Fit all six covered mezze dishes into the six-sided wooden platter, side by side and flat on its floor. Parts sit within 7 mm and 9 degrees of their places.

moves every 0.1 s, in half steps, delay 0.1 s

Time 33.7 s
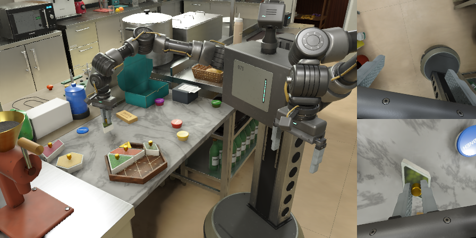C529 R411677571500600500409500541017e456591611 L571621416500600500444500583110e631546437

R551466450500464500500
R551466450500462500500
R551468450501464498500
R552472449501464498500
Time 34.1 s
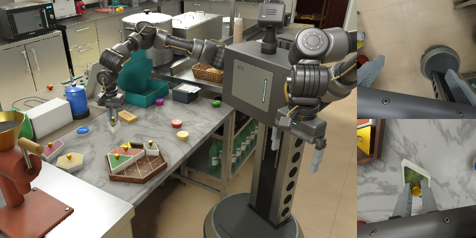C529 R422671561499600500401499516017e457584609 L571621416500600500444500583110e631546437

R555480448500464500500
R556484446498462499500
R556486446498464499500
R556486446500464500500e513478462
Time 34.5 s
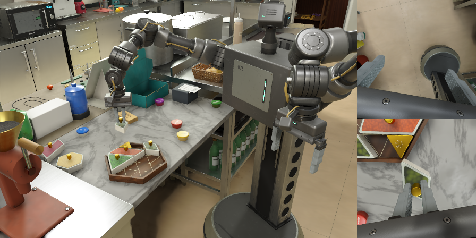C529 R433666550500600500401500489017e459580603 L571621416500600500444500583110e631546437

R556490446500464500500e515478458
R555502448500462500500
R551516450500464500500
R536532467501468498500
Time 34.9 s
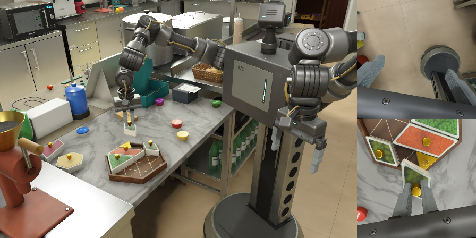C529 R444665539499600500407500463017e462576595 L571621416500600500444500583110e631546437

R519542481501474498500
R508540493498484499500
R501530498
R499514502500498500500
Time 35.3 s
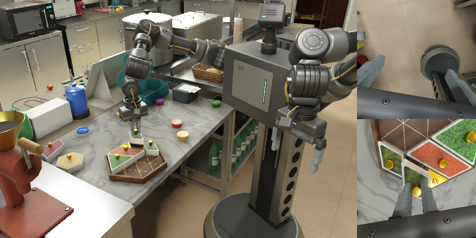C529 R450672534500600501415500447017e462580590 L571621416500600500444500583110e631546438

hold
hold
hold
hold
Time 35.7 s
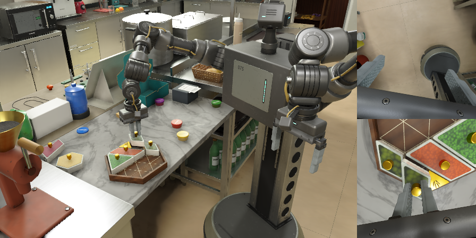C529 R449674534500600501416500446017e461581590 L571621416500600500444500583110e631546438

R500508500
R503516499
R503526499
R500530500
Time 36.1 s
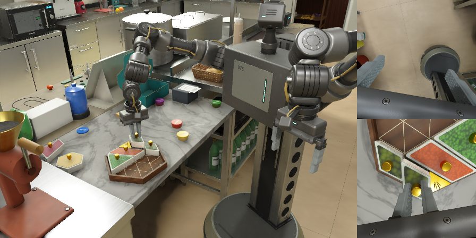C529 R450676534500600501416500446017e461582589 L571621416500600500444500583110e631546437

R499534502
R500530500
R500522500
R500514500
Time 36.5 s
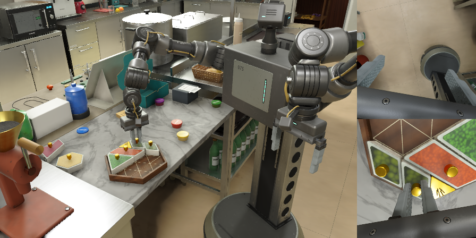C529 R450683534500600501416500446017e460587589 L571621416500600500444500583110e631546437

hold
hold
hold
R500500500500500500523
hold
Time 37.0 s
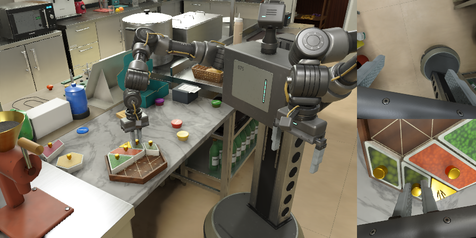C529 R450684534500600500416500446017e459588588 L571621416500600500444500583110e631546437

hold
hold
hold
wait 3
R500482500500504500500
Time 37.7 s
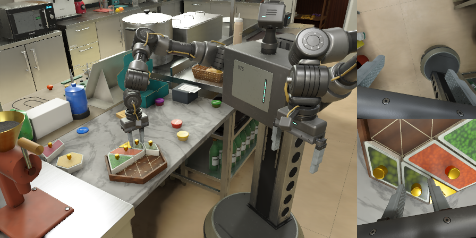C529 R449684534500600501416500446040e459588588 L571621416500600500444500583110e631546438

R499460502500510500500
R497438505500516500500
R490430510498520499500
R469440529500522500500
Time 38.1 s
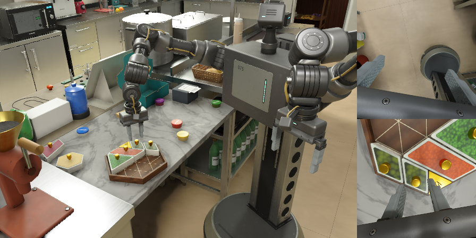C529 R449675534500600500412500453040e460584590 L571621416500600500444500583110e631546437

R450462543500522500500
R449482545500518500500
R461496536500512500500
R478500520
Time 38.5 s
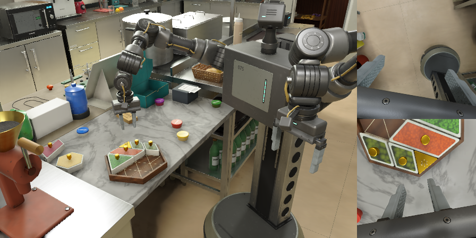C529 R440668542500600500406500466040e460580597 L571621416500600500444500583110e631546437

R493498505500502500500
hold
hold
hold
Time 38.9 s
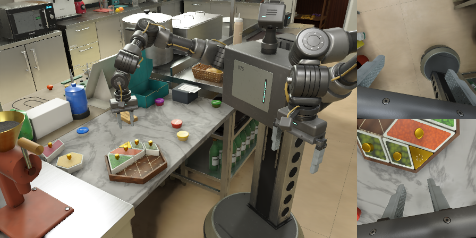C529 R438668543500600500405500467040e460580599 L572621416500600500444500583110e631546438

B503500500
B512500499
B526500497
B539500495
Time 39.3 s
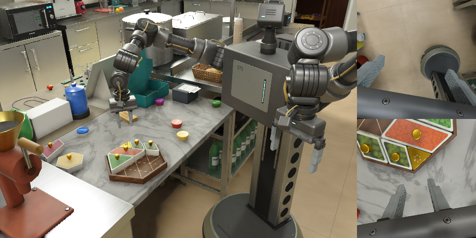C529 R436667542500600500405500468040e458580598 L569621415499600499445500583110e629546436

R491508495 B550500494
B557500493
B561499492
B562499492
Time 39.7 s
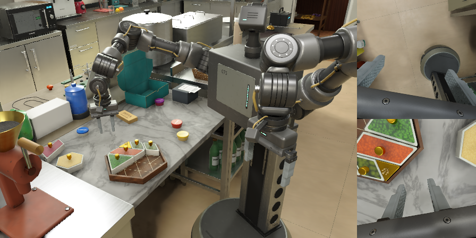C529 R416668533500600500405500469040e442580589 L547621402500600500446500584110e611546425

B560500494
B554500496
B545500495
B535500495
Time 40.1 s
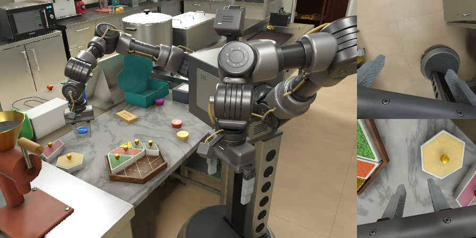C529 R395669522501600500404501471040e421580578 L523622390500600500448500585110e587546411

B521500497
hold
hold
hold
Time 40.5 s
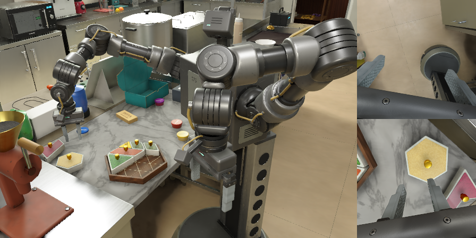C529 R388669520501600500404501472040e413580574 L515622386500600500448500586110e576546405

hold
hold
hold
hold
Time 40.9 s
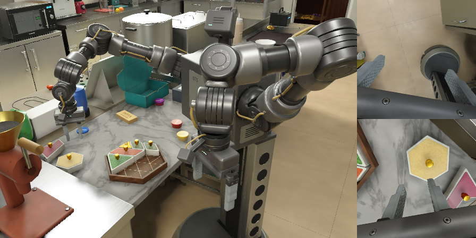C529 R389668520500600500404500472040e413580574 L516621386500600500448500586110e577546405

hold
R481500510
R453504520500502500500
R427506531500504500500
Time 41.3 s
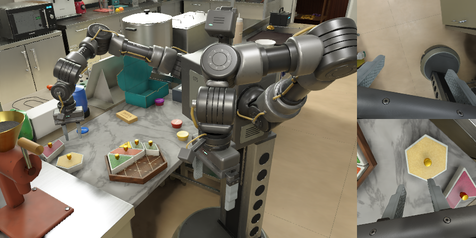C529 R386668521500600500404500472040e413580574 L516621386500600500448500586110e577546405

R413506540500504500500
R401506545500506500500
R399508546
R406518541501504503500
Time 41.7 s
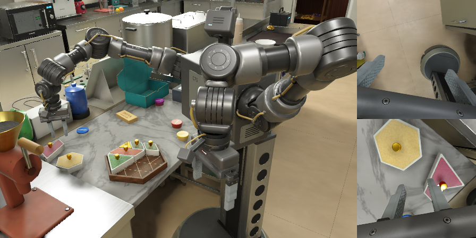C529 R368670529501600499403501475040e412584572 L516621387500600500448500586110e577546405

R420530535501504503500
R450536521e493550467
R476536510502502501500e493544483
R494524503
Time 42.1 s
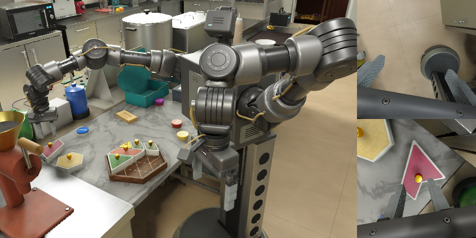C529 R354676536500600500403500477040e410593564 L516621386500600500448500586110e577546405

hold
hold
hold
hold
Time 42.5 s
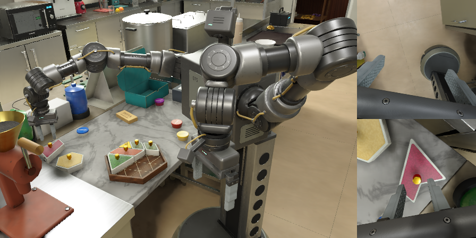C529 R354678536500600500403500478040e410596562 L516621386500600500448500586110e577546405

R500518500
R500534500
R500542500
R500538500
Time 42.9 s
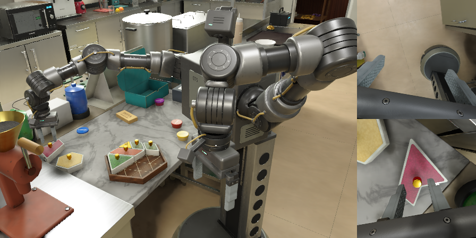C529 R354681536500600501402500478040e410598563 L516621387500600500448500586110e577546405

R500528500
R500518500e495518504
Re496514503
hold
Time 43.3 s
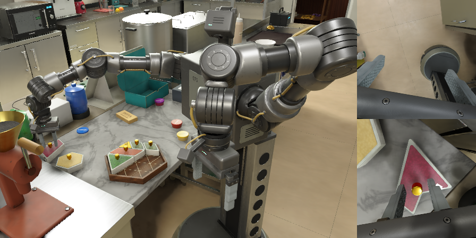C529 R354687536500600500403500478040e409602563 L516621387500600500448500586110e577546405

R499500502
R500502500500500500460
hold
hold
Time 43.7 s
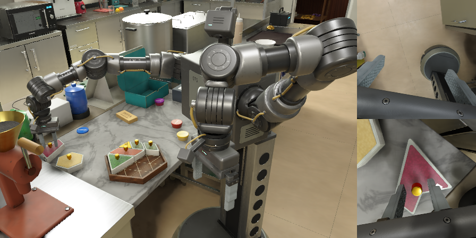C529 R353687536500600500402500478040e409603563 L516621387500600500448500586110e577546405

hold
hold
hold
hold
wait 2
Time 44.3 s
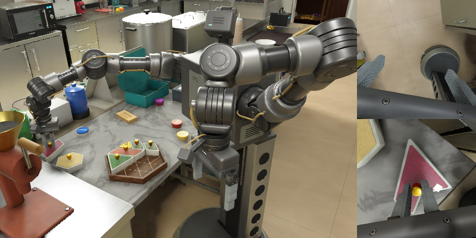C529 R353688536500600500402500478018e409603563 L516621386500600500448500586110e577546405

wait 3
R502484501500502500500
R505464498500508500500
R520444492500518500500
R541434483500526500500
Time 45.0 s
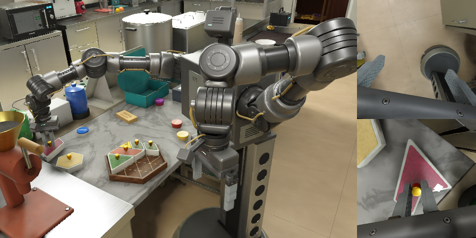C529 R354685536500600500402500480017e409601563 L516621386500600500448500586110e577546405

R564436473500532500500
R580448468500536500500e507446551
R589464464498538499500e508450540
R592474463498538499500e508460527
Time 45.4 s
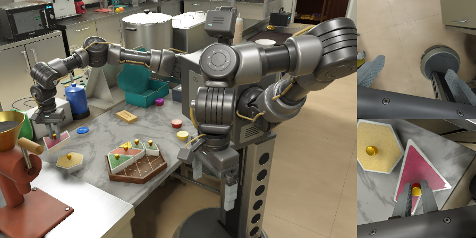C529 R363674531500600500400500498017e410591572 L516621386500600500448500586110e577546405

R596482460498538499500e509466514
R596488460501538498500e509474505
R599492460501538498500e509476496
R599494460499538497500e509476487
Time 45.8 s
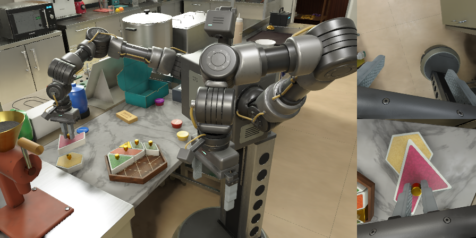C529 R384669523499600500404499529017e411583576 L516621387500600500448500586110e577546405

R597492459499538497500e509482480
R596490460501538498500e508486477
R596492460500536500500e513478466
R597492459500536500500e516474461
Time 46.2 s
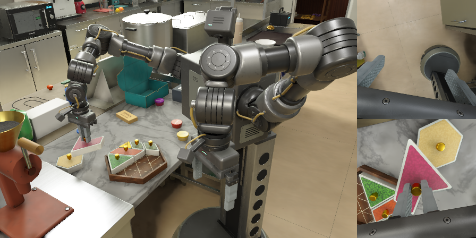C529 R404667514500600500416500554017e413580572 L516621387500600500448500586110e577546405

R599492460501538498500e515482456
R596492460499538497500e514492453
R596492460499538497500
R596492460501538498500
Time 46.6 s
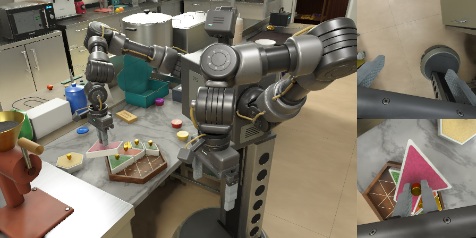C529 R424666506500600500433500574017e416576563 L516621386500600500448500586110e577546405

R596494460500538500500
R590502462500536500500
R572522470498532499500
R546542481499526497500
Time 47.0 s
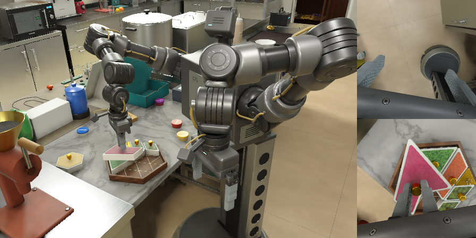C529 R441665499500600500452500588017e420576551 L516621386500600500448500586110e577546405

R523544492501516498500
R508532498
R502514501
hold
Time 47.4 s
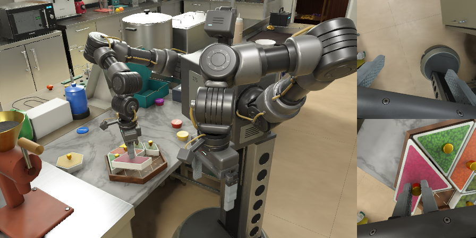C529 R450673495500600500466500594017e421582544 L516621386500600500448500586110e577546405

hold
hold
hold
hold
R498506499
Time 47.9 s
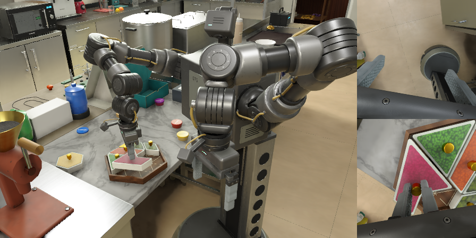C529 R450674495500600500466500594017e420582544 L516621386500600500448500586110e577546405

R498514499e499504497
R498524499
R499530502499500502500
R502532501
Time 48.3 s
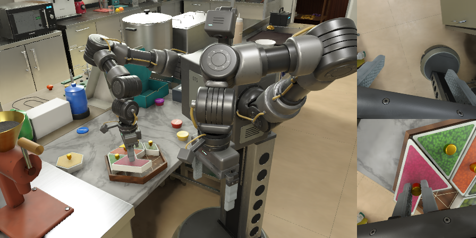C529 R449677495500600500466500594017e420583543 L516621386500600500448500586110e577546405

R502530501
R500522500
R500514500
R500504500
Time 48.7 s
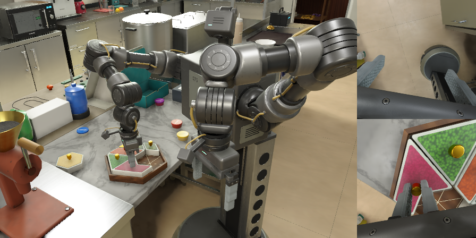C529 R450683495500600500466500594017e419588541 L516621386500600500448500586110e577546405

hold
hold
R500500500500500500523
hold
hold
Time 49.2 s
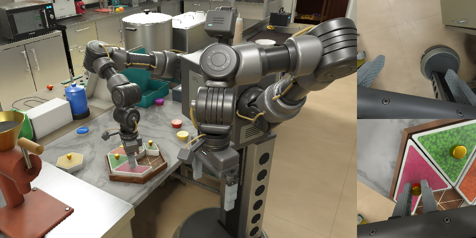C529 R450684495500600500466500594017e419589541 L516621386500600500448500586110e577546405

hold
hold
hold
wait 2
R499480502
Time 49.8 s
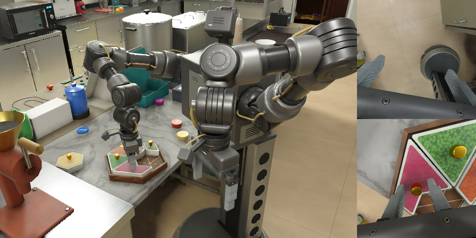C529 R450684495500600500466500594040e419589541 L516621386500600500448500586110e577546405

R495458502
R473444508500498500500
R449446516500496500500
R423464522
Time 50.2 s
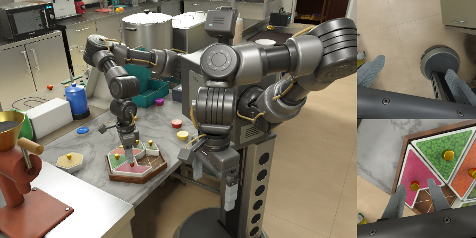C529 R446676496499600500465500594040e419584544 L516621386500600500448500586110e577546405

R405484526500498500500e482488559
R397496527501496498500e482496556
R397496527500496500500e484500551
R399496528500496500500e488502544
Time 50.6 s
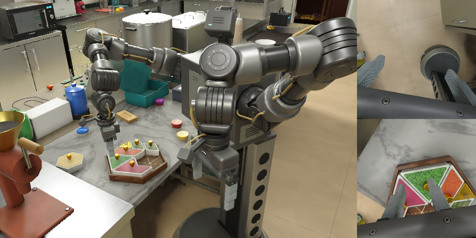C529 R429672500500600500463500593040e416581556 L516621387500600500448500586110e577546405

R399496528
R397496527499498502500
R397496527499496502500
R399496528
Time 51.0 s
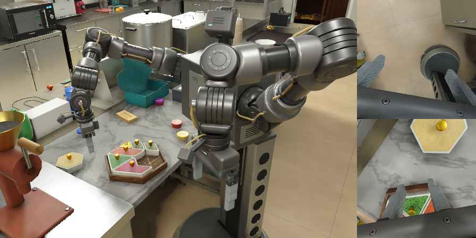C529 R405671507500600499461501592040e414582564 L516621387500600500448500586110e577546405

R402498527502496501500
R413512524
R427526518499498502500
R456536511499498502500
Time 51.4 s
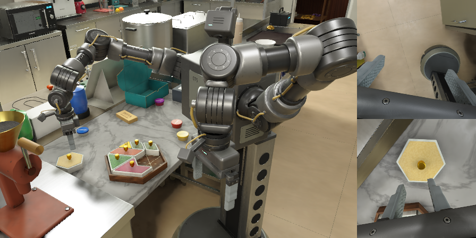C529 R388672512501600500459500591040e413584565 L516621387500600500448500586110e577546405

R479534505
R495522502
hold
hold
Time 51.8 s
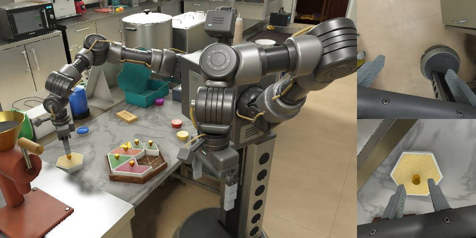C529 R382678513500600500458500591040e412588564 L516621387500600500448500586110e577546405

hold
hold
R500516500
R500534500
R500542500
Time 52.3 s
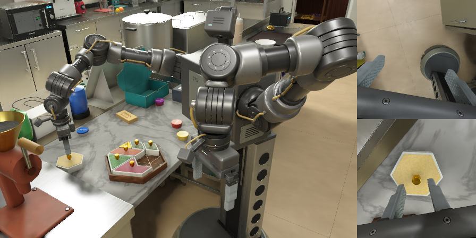C529 R382679513500600500458500591040e411589564 L516621387500600500448500586110e577546405

R500536500
R500528500
R500518500
hold
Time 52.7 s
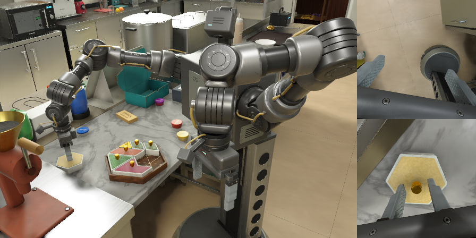C529 R382687513500600500458500591040e410594564 L516621386500600500448500586110e577546405

hold
hold
R500500500500500500460
hold
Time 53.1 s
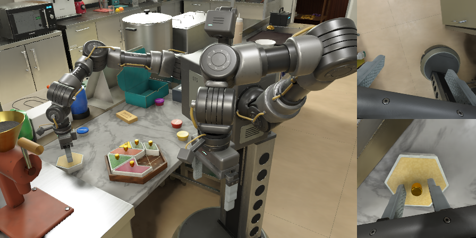C529 R382688513500600500458500591040e410595563 L516621386500600500448500586110e577546405

hold
hold
hold
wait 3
R502482501
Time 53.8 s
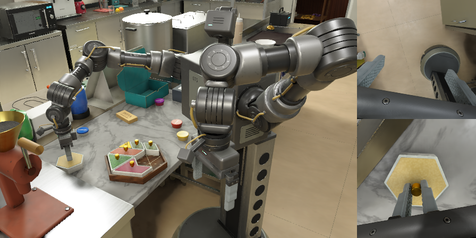C529 R382688513500600500458500591017e410595563 L516621387500600500448500586110e577546405

R506462501500498500500
R530442500500496500500e510452512
R557432499500494500500
R583432497500492500500
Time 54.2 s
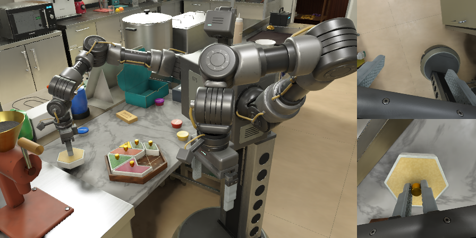C529 R385680513500600500456500590017e411590565 L516621386500600500448500586110e577546405

R598440498500490500500
R606452497500490500500
R611460496500490500500
R613474497501492498500
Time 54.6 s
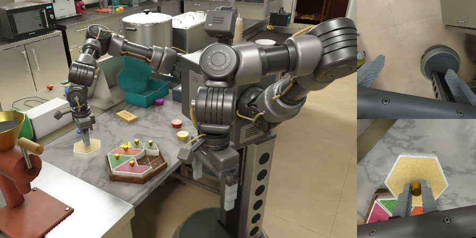C529 R406669512499600500450500587017e413580570 L516621387500600500448500586110e577546405

R616486496501492498500e510478490
R620492496499490497500e513478480
R620494496498490499500
R619494498500492500500
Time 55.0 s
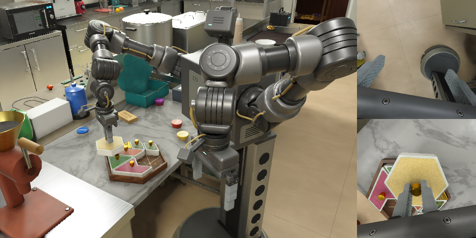C529 R429666512500600499445500583017e416575569 L516621386500600500448500586110e577546405

R617494497501494498500
R620496496
R616502496
R592522497e527500428
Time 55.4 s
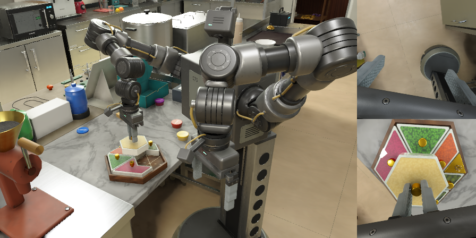C529 R453665511500600499442500582017e419572559 L516621386500600500448500586110e577546405

R565542496
R533544497
R513534500
R501516503
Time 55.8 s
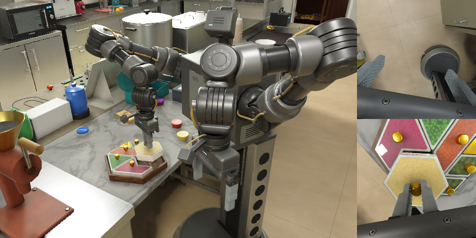C529 R465673510500600500442500582017e423575546 L516621386500600500448500586110e577546405

R501504503
hold
hold
hold
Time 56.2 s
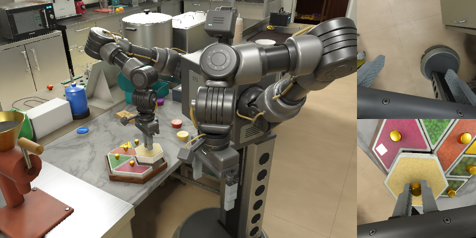C529 R465674511500600500442500582017e422577545 L516621387500600500448500586110e577546405

R501506498
R501514498
R500524500499500502500
R500528500
